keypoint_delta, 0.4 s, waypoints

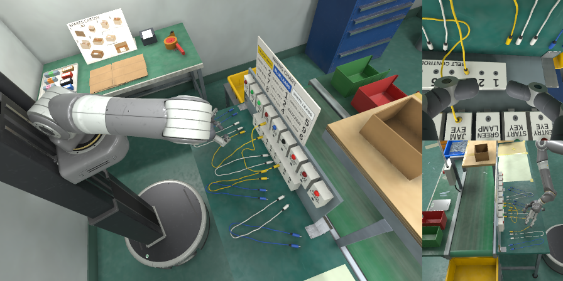R -44 870 613, 64 70 32, -40 -5 91, 33, tips 0 -29 158, 30 124 157, 0 27 160, -30 125 157. Base. Camera 1781, -11 83 54, 99 13 0

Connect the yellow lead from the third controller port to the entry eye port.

R538559537490495546479489529t500500500i500500500m500500500r500500500 B500500500
